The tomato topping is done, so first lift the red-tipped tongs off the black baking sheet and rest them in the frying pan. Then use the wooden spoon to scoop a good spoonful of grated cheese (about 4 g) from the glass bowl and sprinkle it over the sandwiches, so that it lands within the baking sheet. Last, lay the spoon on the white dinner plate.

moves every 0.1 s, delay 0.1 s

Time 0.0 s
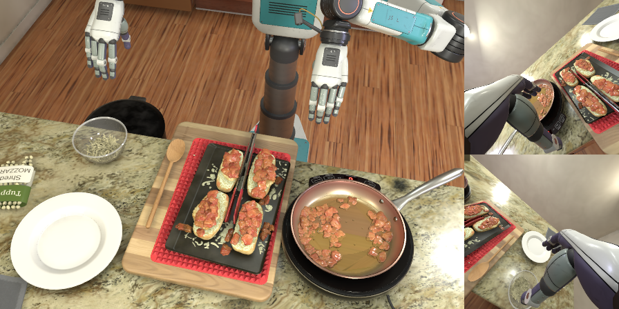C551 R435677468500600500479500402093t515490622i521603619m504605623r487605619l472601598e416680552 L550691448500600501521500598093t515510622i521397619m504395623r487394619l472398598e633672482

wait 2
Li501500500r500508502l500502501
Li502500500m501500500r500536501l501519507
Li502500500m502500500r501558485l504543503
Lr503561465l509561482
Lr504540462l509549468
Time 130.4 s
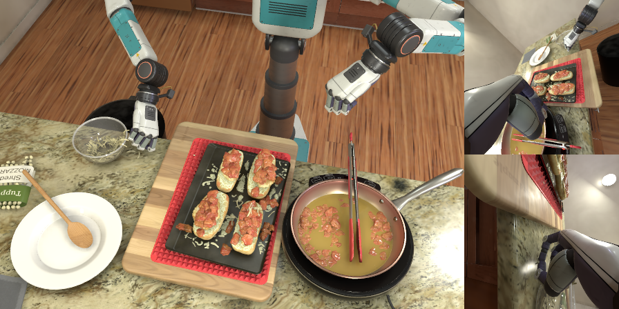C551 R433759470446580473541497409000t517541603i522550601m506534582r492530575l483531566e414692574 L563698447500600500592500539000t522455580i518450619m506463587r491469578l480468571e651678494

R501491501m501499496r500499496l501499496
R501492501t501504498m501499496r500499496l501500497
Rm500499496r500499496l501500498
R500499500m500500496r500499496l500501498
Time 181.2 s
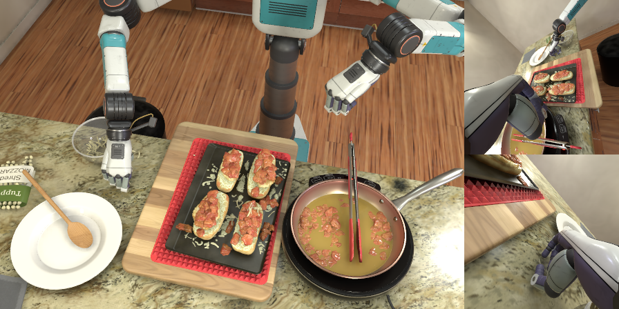C551 R429763440495600497494497400003t518532604i518565606m506536586r491531578l482532571e422693544 L563698447500600500592500539000t522455580i518450619m506463587r491469578l480468571e651679494

R498499503500517501500i499500500
R499500502500517501500i500499500e501499498
R498501501499516500500i500498499
R497501501499515500500 L500500500
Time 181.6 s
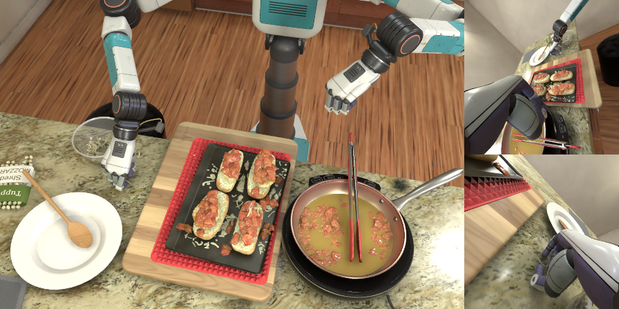C551 R428764441494600498469496405003t518532604i518564606m506536586r491531578l482532571e422694544 L563698447500600500592500539000t522455580i518450619m506463587r491469578l480468571e651679494

R499502502500509500500i500499499
R500502501501503500500
hold
hold
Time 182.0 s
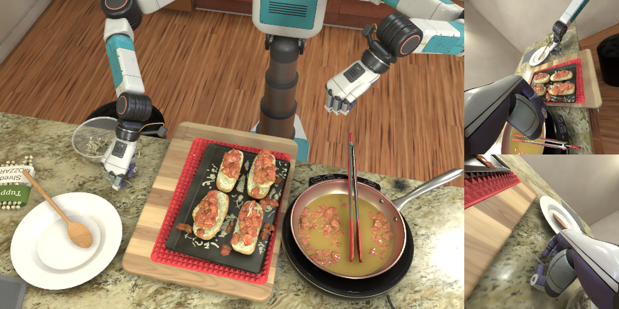C551 R428764442494600499461496408003t518532604i518563604m506536586r491531578l482532571e423695543 L563698447500600500592500538000t522455580i518450619m506463587r491469578l480468571e651679494

R501501501
hold
Rt500501500i500499500
Rt500504500i501496500
hold
Rt500504500i501496500
Ri500496499
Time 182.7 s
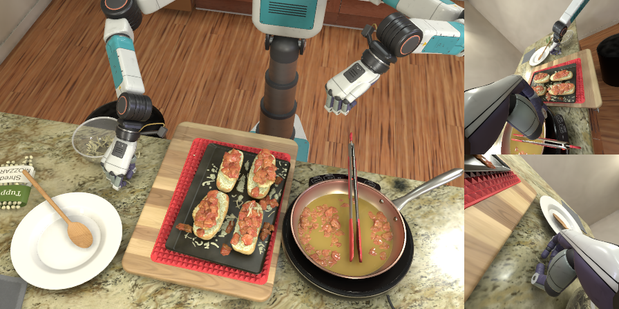C551 R428764442494600499461497408000t518535604i519560604m506536586r491531578l482532571e423695543 L563698447500600500592500538000t522455580i518450619m506463587r491469578l480468571e651679494

Rt500502500i500496499
R500501500t500502500i500496499
Rt500502500i501496499
Rt500503500i501496499 L500499501
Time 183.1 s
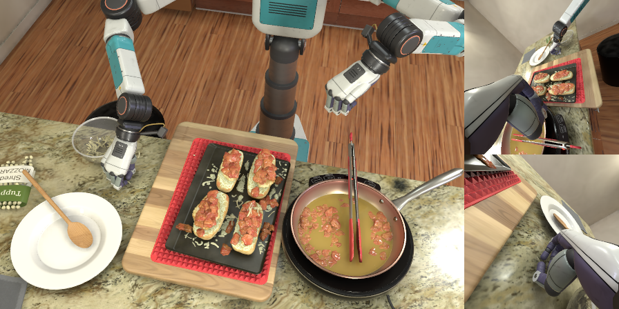C551 R428764442494600499461497408000t518538603i519556603m506536586r491531578l482532571e423695543 L563698447500600500592500538000t522455580i518450619m506463587r491469578l480468571e651679494

Rt500502501
R500500499t500502501
Rt500502501i500497499
Rt500503501i500496499
